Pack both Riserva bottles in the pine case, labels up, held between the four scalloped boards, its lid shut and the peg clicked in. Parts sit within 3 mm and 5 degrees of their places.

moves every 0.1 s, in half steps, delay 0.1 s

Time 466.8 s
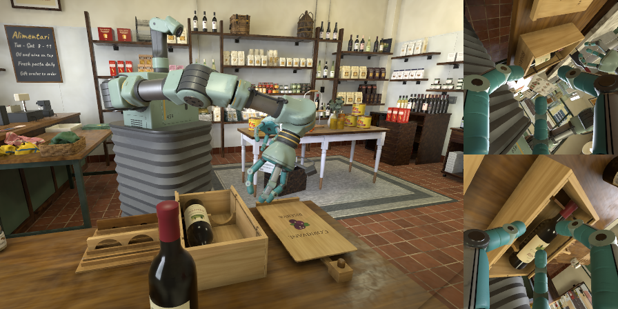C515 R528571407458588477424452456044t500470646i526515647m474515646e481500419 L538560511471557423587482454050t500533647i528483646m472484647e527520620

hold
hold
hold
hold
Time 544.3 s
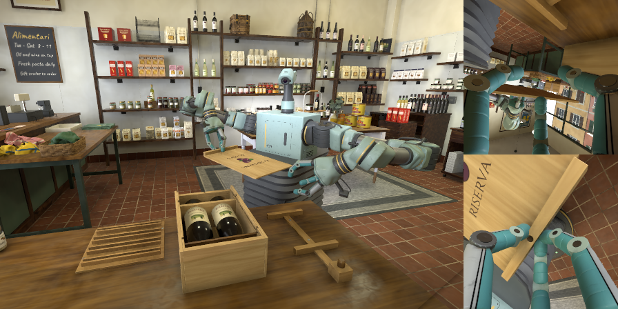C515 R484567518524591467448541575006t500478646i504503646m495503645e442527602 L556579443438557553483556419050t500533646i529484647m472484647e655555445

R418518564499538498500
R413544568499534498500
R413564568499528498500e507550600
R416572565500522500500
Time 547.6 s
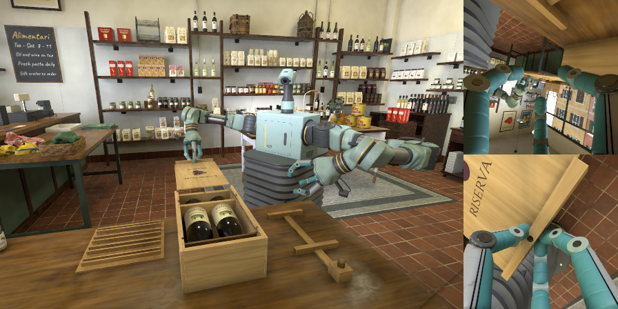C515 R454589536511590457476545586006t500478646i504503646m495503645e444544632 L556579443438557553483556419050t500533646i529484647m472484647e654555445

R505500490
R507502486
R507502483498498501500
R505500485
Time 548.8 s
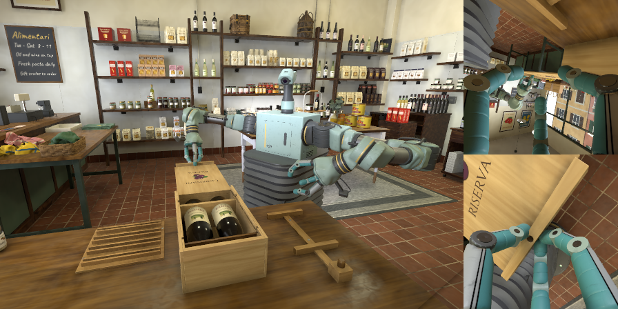C515 R457590528509591459475542587006t500478646i504503646m495503645e441542622 L556579443438557553483556419050t500533646i529484647m472484647e654555445

R507496483
R505496490
hold
R502496499
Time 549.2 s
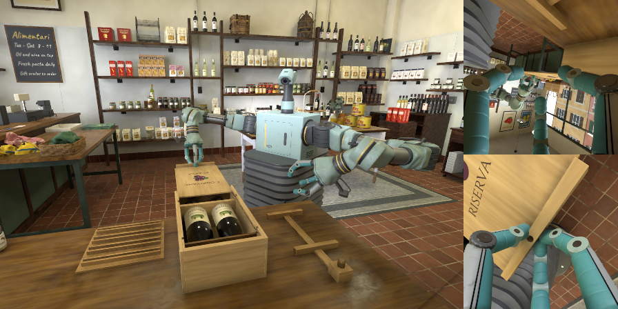C515 R457590526509591459475542587006t500478646i504503646m495503645e441542619 L556579443438557553483556419050t500533646i529484647m472484647e655555445

hold
R501498502
hold
hold
hold
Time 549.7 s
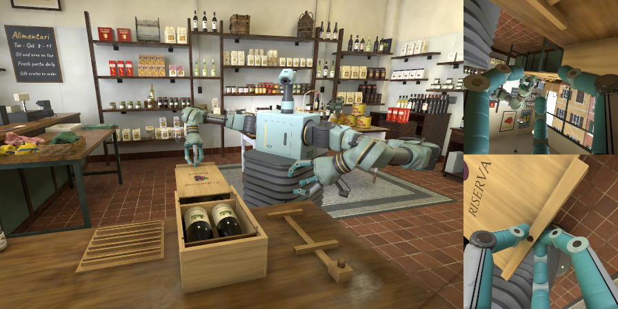C515 R457590525509591459475542587006t500478646i504503646m495503645e441542619 L556579443438557553483556419050t500533646i529484647m472484647e655555445

hold
R500496503
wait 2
R503496497
R505496490
R509496474
R513496460500500500500
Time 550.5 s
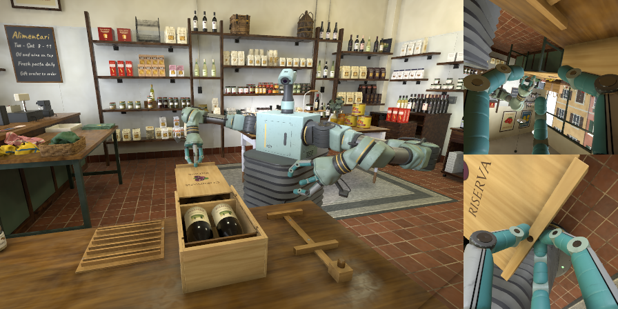C515 R458590524509591459475542587006t500478646i504503646m495503645e440542617 L556579443438557553483556419050t500533646i529484647m472484647e654555445

R515496447
R517496440e495484425
R519496433500500500500
R521496426
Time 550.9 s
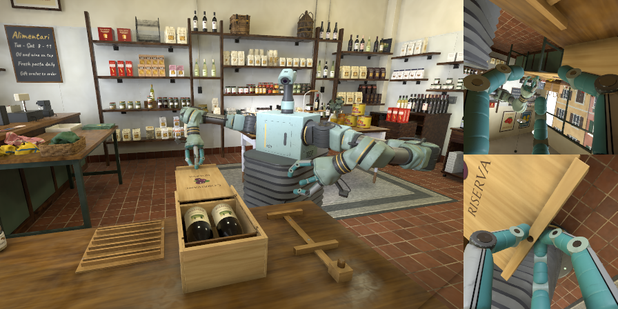C515 R460590513509591460475541588006t500478646i504503646m495503645e439539605 L556579443438557553483556419050t500533646i529484647m472484647e654555445

R524496418500500500500
R526496408501500502500
R528496398
R531496393501500502500
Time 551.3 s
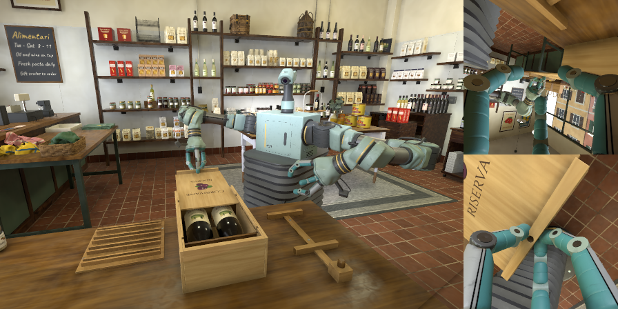C515 R464590500509592462475539588006t500478646i504503646m495503645e440537587 L556579443438557553483556419050t500533646i529484647m472484647e655555445

R532496390501500502500
R532496390501500502500
R530496394501500502500
R529496403501500502500
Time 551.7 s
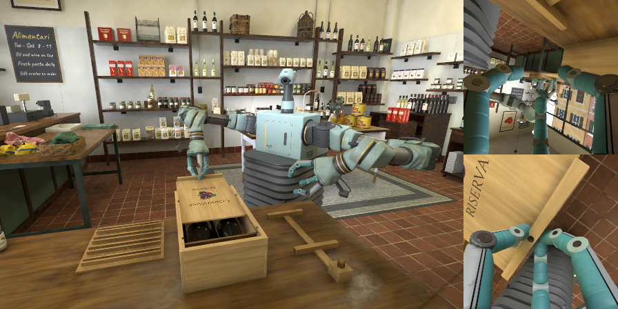C515 R469590480508593464474537589006t500478646i504503646m495503645e445536567 L556579443438557553483556419050t500533646i529484647m472484647e655555445

R524496415501500502500
R522496428
R517496440
R515496453
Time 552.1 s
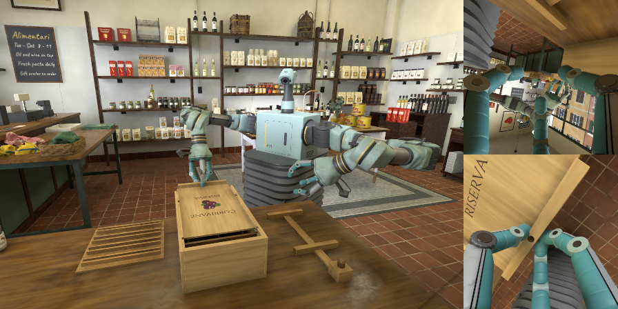C515 R473590465508593465474536590006t500478646i504503646m495503645e452536553 L556579443438557553483556419050t500533646i529484647m472484647e655555445

R511496467
R507494478500500500500t500529483i468481468m531482470
R505488488t500522488i478486479m522488481
R506482492t500508497i499499495m501500496
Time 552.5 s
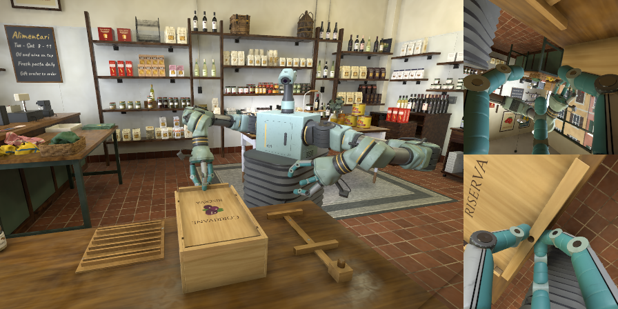C515 R475590458508593465474536590006t500478646i504503646m495503645e455536548 L556579443438557553483556419050t500533646i529484647m472484647e655555445

R506480495t500497500i516508500m485509501
R506480492t500495501i517508502m483508502
R506484489t500494501i517505502m484506502
R507492486t500497501i511503501m491503501
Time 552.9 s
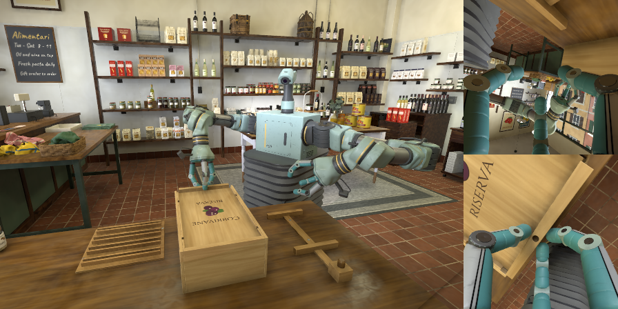C515 R476587456508593465474536590033t500474646i520512646m480512646e457534546 L556579443438557553483556419050t500533646i529484647m472484647e655555445

R505498485i507502500m497501500
R504500483t500501500
R502500487t500501500i501500500m501499500
R502498493i498499501
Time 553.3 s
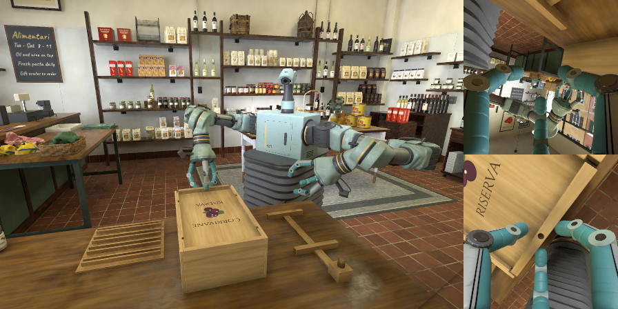C515 R477587453508593465474536590040t500474647i526515646m477514646e459534543 L556579443438557553483556419050t500533646i529484647m472484647e655555445

R501496502i497497500
R501496507i497496500m501497500
R498496513i497496499m502496500
R498494515i497496499
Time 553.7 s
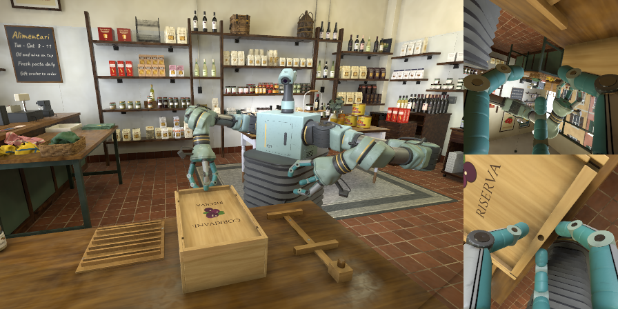C515 R477587453508593465474536590038t500474647i524515647m477514647e459534544 L556579443438557553483556419050t500533646i529484647m472484647e655555445

Ri497497499
Ri499500500m500501500
Ri500501500
Ri501501500
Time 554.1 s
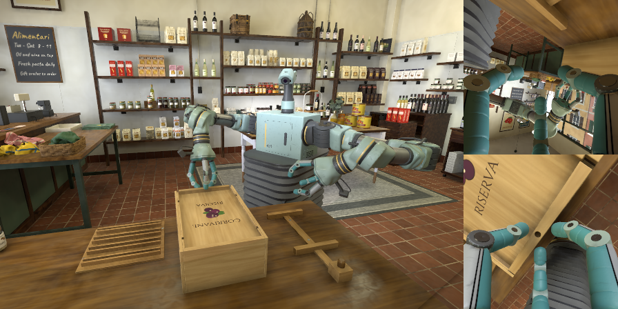C515 R477586455508593465474536590035t500474647i522512646m478513647e458534545 L556579443438557553483556419050t500533646i529484647m472484647e655555445

hold
R500496503 L501498502t500496500i496502500m504502500
R498486504 L502500493496500498500m505503500
R500472506 L504502480492502497500t500496500i496502500
R499452514499500496500 L510508457482504492500t500496500i496502500m504502500
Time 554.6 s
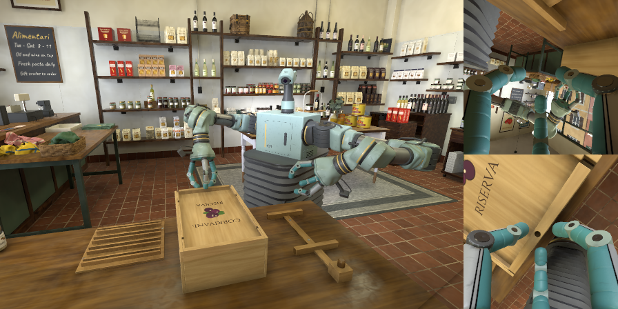C515 R476585455508593465474536590036t500474647i522513646m478513647e458533545 L557580441438559552483555418042t500529646i525485647m476486647e654555445

R497440527498498489500t500496500i503502500m496502500 L514514434475506487500t500496500i497502500
R492444552494498478500t500493500i506504500m494504500 L519520412467508481500t500494498i491505497m509506496
R488458577490498467500 L520522398462508475500t500498500i499501500m501501500
R483480602487498458500 L522524391459508472500t500495498i493504497m507504497
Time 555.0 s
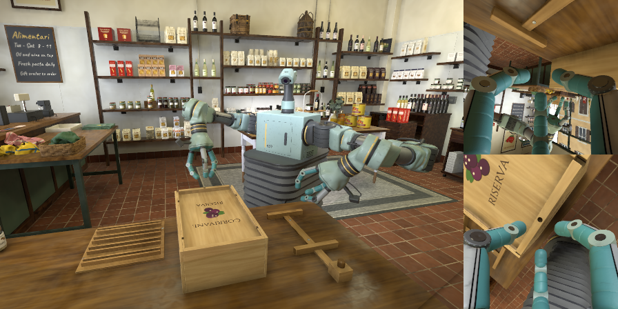C515 R476575464521590461479543588048t500468647i528516646m473516647e453531553 L560584424448575541484539409029t500524646i519489645m481489645e648555441

R481496618485498452500 L522524388458508467500t500501501i503499501m497498501
R483506626482500452500m499500500 L522524388460510463500m497498501
R483508629480504456500 L523526387460510460500
R485508629480508462500 L523526387462508456500
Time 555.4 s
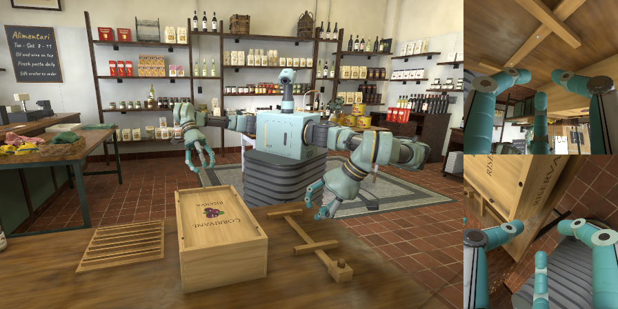C515 R473576485543576452493556582050t500467647i528517646m472517647e440544578 L564590404468592524485521403033t500524646i521488646m479488646e637551436

R485508629480508467500 L523526390461506455500
R485508629480510475500 L521524397463504455500
R485508629482510479500 L519522409467504459500
R487508628484512485500 L513516430475502469500
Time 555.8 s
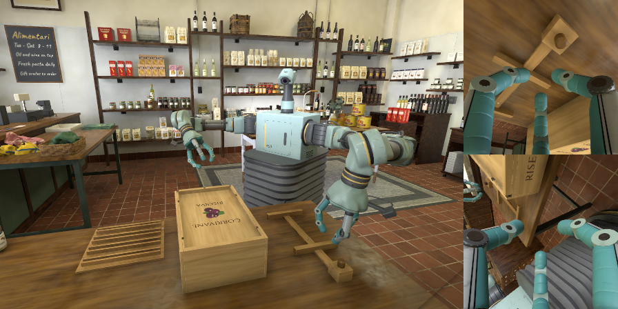C515 R471577504550564441506565576050t500467647i528517646m472516647e438556607 L568594387490599508486506401033t500525646i522488646m479488646e623547433

R488508627488512489500 L510510454483500478500
R489506618492510494500 L506504476
R491506606495508497500
R495504579497506500500
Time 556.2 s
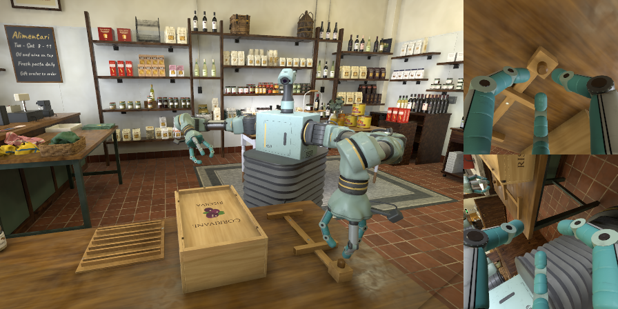C515 R469579525549557434514569571050t500467647i528517646m471516647e444558632 L570596381500600501486501401033t500525646i522488646m479488646e618545432

R496502554
R498500528
R501500513500500500500
hold
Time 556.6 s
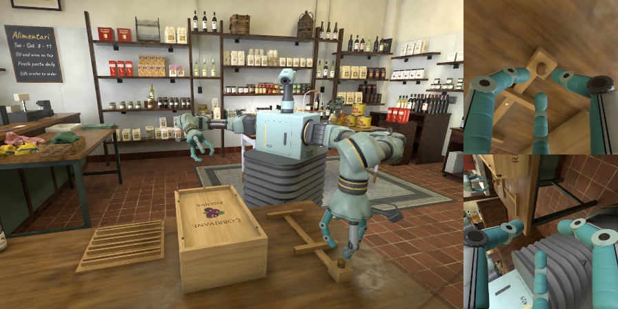C515 R468579531548557433515570570050t500467647i528517646m471516647e447557640 L570596381500600500486500401033t500525646i522488646m479488646e617545432

R501498502
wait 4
L503496500
hold
hold
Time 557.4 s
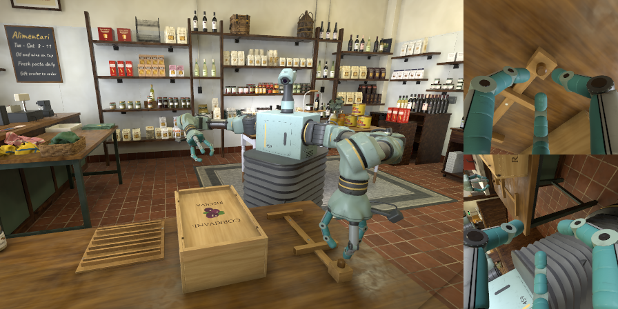C515 R468579531548557433515570570050t500467647i528517646m471516647e447557640 L570596380500600500486500401033t500525646i522488646m479488646e618545432

hold
L501504504
L501512504
L503524503
L501532502499502498500
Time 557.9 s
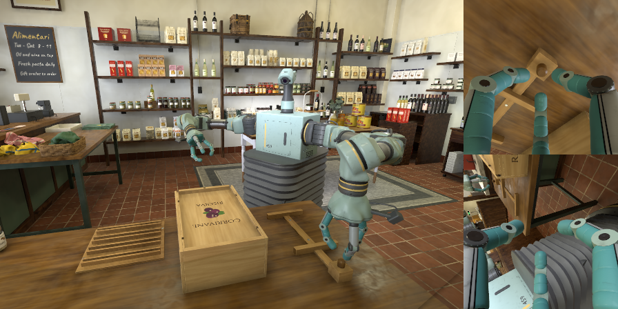C515 R468579531548557433515570570050t500467647i528517646m471516647e447557640 L570599381500600500486500401033t500525646i522488646m479488646e618546432

L501538502
L500536503t500497500i497501500m503501500
L500528503t500496500m503502500
L500518503t500496500i496502500m503502500
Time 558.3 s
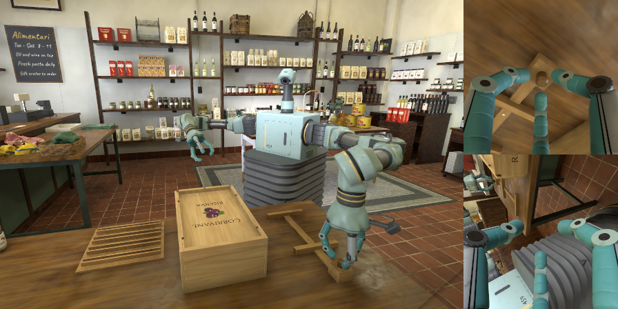C515 R468579531548557433515570570050t500467647i528517646m471516647e447557640 L570604381501600500485500401029t500522646i520489646m481489646e618550432

L501508502t500496500i497502500m503502500
Lt500496500i497502500m504502500
Lt500496500i496502500
Lt500496500m504502500
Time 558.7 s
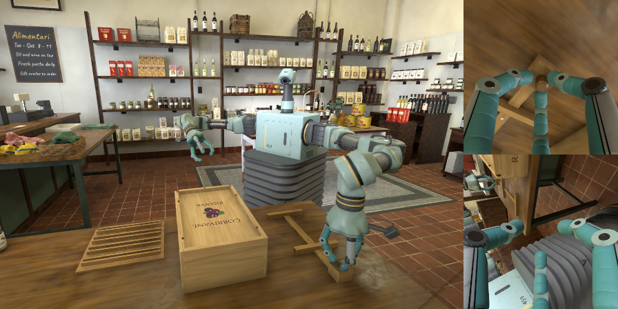C515 R468579531548557433515570570050t500467647i528517646m471516647e447557640 L570606380501600500485500401020t500517646i516491646m484491646e618550432

Lt500496500i496502500m504502500
Lt500496500i496502500m504502500
Lt500501500i496502500m499500500
Lt500495497i494504497m507505496
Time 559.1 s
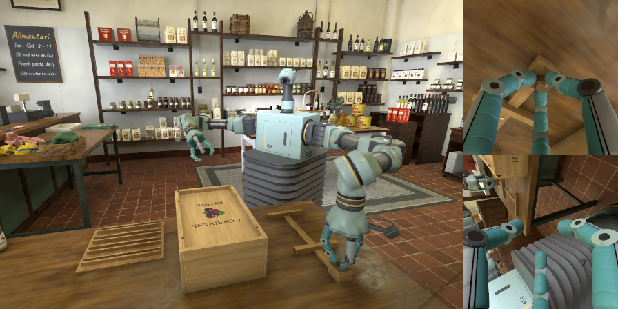C515 R468579531548557433515570570050t500467647i528517646m471516647e447557640 L570606380501600500485500401015t500515647i513492647m486491647e618550432

L501492502t500483491i481511487m521513486
L501484502t500477487i475514481m527516480
L500468503t500479488m526515482
L497452505i477513483
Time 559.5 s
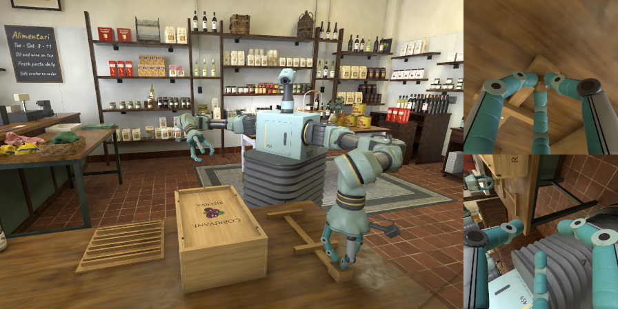C515 R468579531548557433515570570050t500467647i528517646m471516647e447557640 L570604380501600500485500401011t500513646i511493645m487492646e618549432

L486440515
L473434526m525516482
L450440546
L431446560
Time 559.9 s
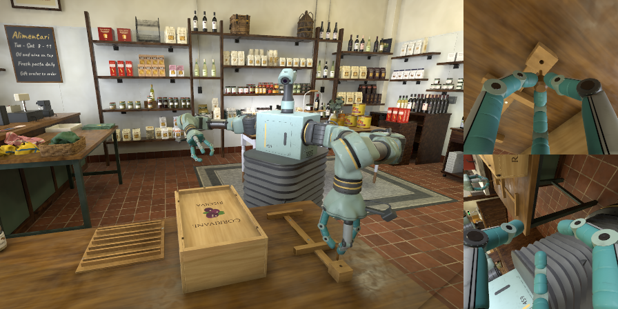C515 R468579531548557433515570570050t500467647i528517646m471516647e447557640 L564593385501600500485500401011t500513646i511494645m488492646e617544432

L416456574
L408462580
L406464584
L405466586
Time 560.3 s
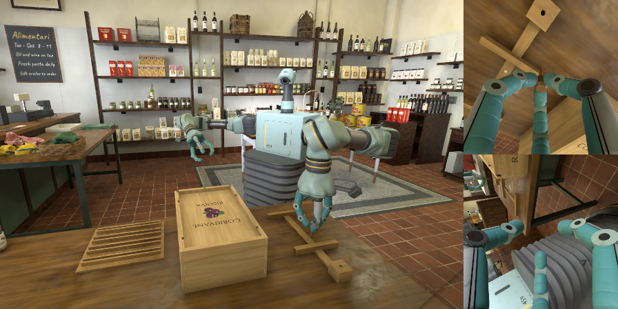C515 R468579531548557433515570570050t500467647i528517646m471516647e447557640 L550587397501600499485500401011t500513646i511494645m488492646e610541432

L405466586501498502500
L404466584
L406464584
L406464584
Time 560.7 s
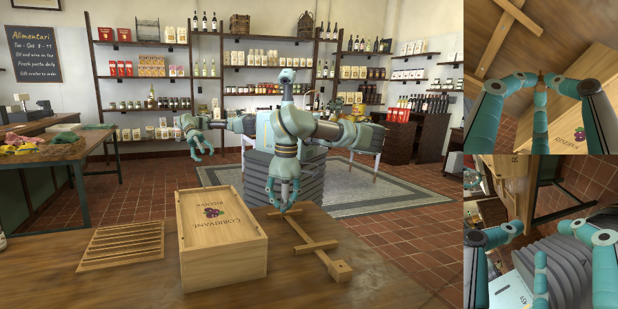C515 R468579531548557433515570570050t500467647i528517646m471516647e447557640 L533581412500600500486500401011t500513646i511494645m488492646e599538432

L408464586
L409466584
L409466584
L408468583i476513483m524517482
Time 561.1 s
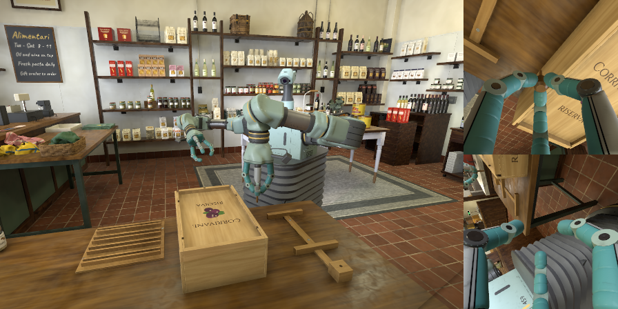C515 R468579531548557433515570570050t500467647i528517646m471516647e447557640 L517575427501600500486500401011t500513646i511494645m488492646e584534435

L407472581
L405476577
L403484574
L399488570
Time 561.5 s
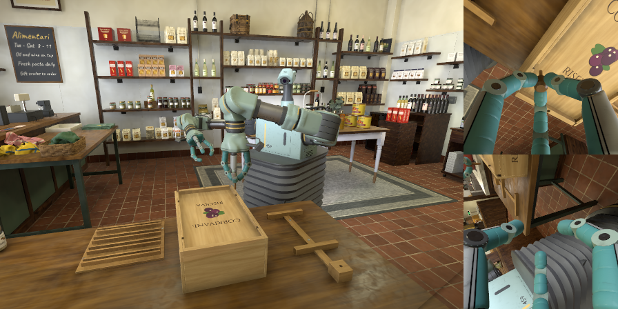C515 R468579532548557433515570570050t500467647i528517646m471516647e447557640 L499571440501600500486500401011t500513646i511494645m487492646e568530442

L399496564
L403500556
L419508544498502501500
L440514534
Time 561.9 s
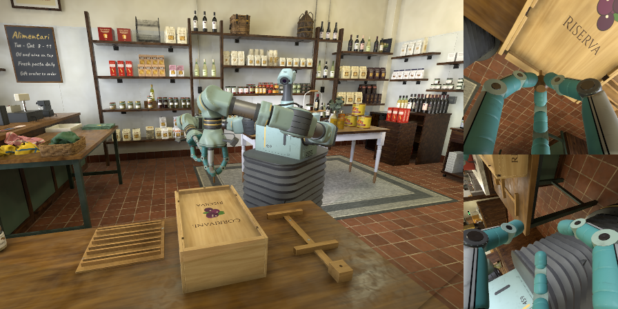C515 R468579532548557433515570570050t500467647i528517646m471516647e447557640 L480572451501600500486500401011t500513646i511494645m487492646e550529453

L465518520
L485516510
hold
hold
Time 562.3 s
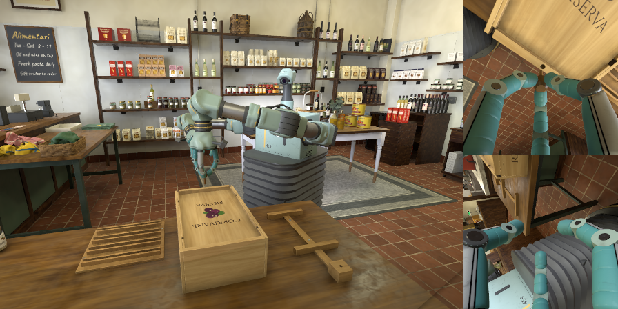C515 R468579532548557433515570570050t500467647i528517646m471516647e447557640 L477575453501600500485500401011t500513646i511494645m487492646e546531457

hold
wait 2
L504498499
L506498498
hold
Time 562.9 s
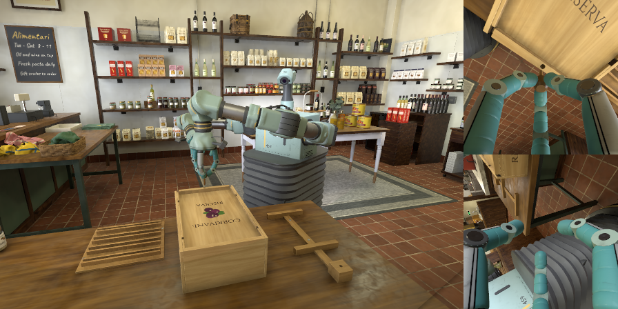C515 R468579532548557433515570570050t500467647i528517646m471516647e447557640 L477575453500600499485499401011t500513646i511494645m487492646e546531456

hold
hold
L504500499
L504504499501500502500m524518481
L505508496
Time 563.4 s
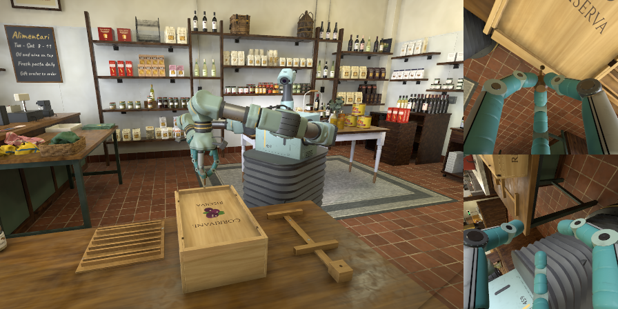C515 R468579532548557433515570570050t500467647i528517646m471516647e447557640 L477575453500600500485500401011t500513646i511494645m487492646e546531456

L505512496500500503500
L503518497500500503500
L504524499
L503526500e499530496
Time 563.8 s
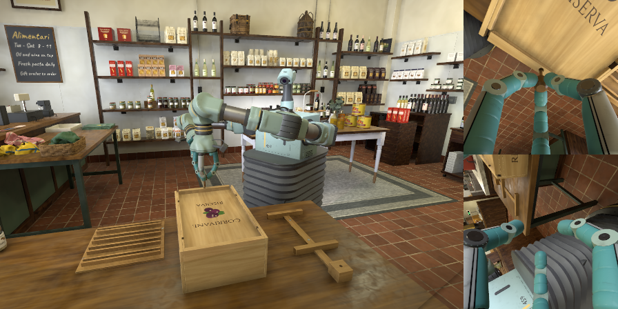C515 R468579532548557433515570570050t500467647i528517646m471516647e447557640 L477578452499600500485500401011t500513646i511494645m487493646e547534454

L503526500
L504524502
L506526500t499477486i474514480m527519478
L504524499t499474484i471516477m530521475
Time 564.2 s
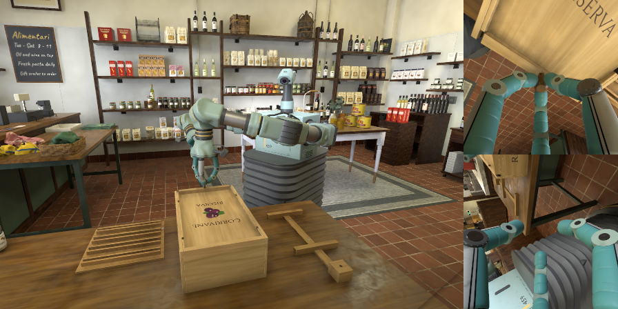C515 R468579532548557433515570570050t500467647i528517646m471516647e447558640 L477582452498600500485499401011t500513646i511494645m487493646e547537453

L504526499t499472481i469518473m533522471
L503528500t499472481
L503532500i469518473m534519471
L504526499
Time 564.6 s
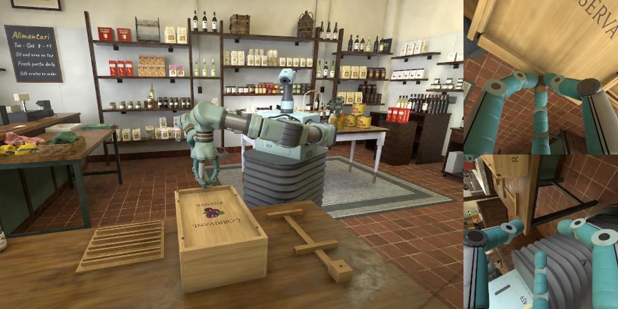C515 R468579532548557433515570570050t500467647i528517646m471516647e447558640 L477584452498600500485499401011t500513645i511494645m487493646e548539453

L504520499
hold
hold
hold
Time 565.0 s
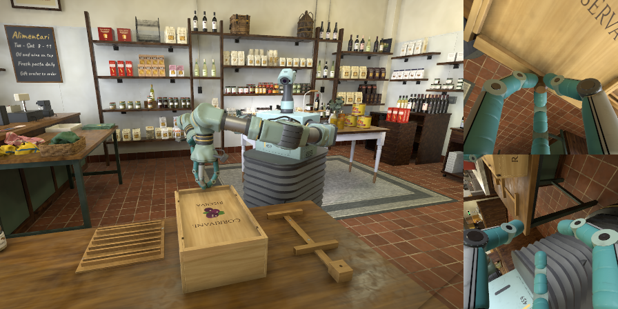C515 R468579532548557433515570570050t500467647i528517646m471516647e447558640 L477585452498600500485499401011t500512645i511493645m488492645e548540453

L504516499
L506512500
L506504500
L506498500
L506494500
L506492500
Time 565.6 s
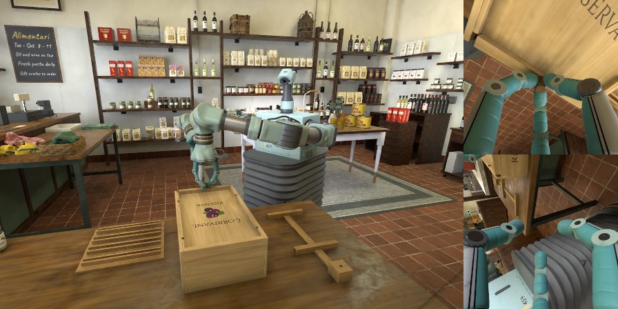C515 R468579531548557433515570570050t500467647i528517646m471516647e447558640 L477585452498600500485500401011t500513645i511493645m488492646e548539453

hold
L506492500
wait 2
Lt500485492i482511488m519512488
Lt500499500i499500500m501500500
L504490502t500501500i501499500m499499500
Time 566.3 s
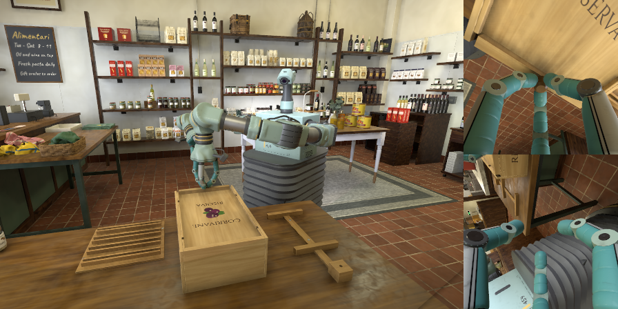C515 R468579532548557433515570570050t500467647i528517646m471516647e447557640 L477584452499600500485500401014t500514646i512492646m486491647e548539453

L503488500t500502499i502499499m499499499
L503482500t500503499i503499499m498499499
L504478502t500508500i507496500m494497499
L504466502498500501500t500508501i508496501m493497500
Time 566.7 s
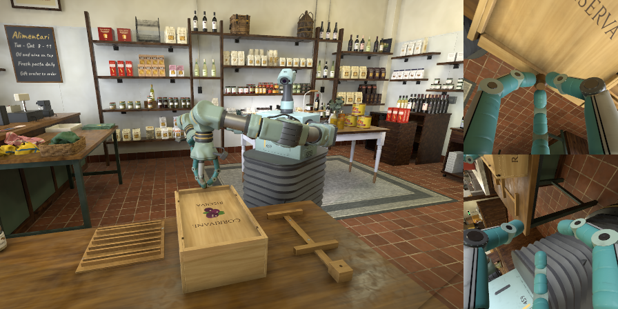C515 R468579532548557433515570570050t500467647i528517646m471516647e447557640 L477581452499600500485500401025t500520646i517490645m482489646e547537454

L505452503497500503500m496498501
L512440505494500508500t500511501i510495501m491495501
L519434510489500512500t500518501i516491501m485492501
L527434513483498520500t500524500i521488500m480489500
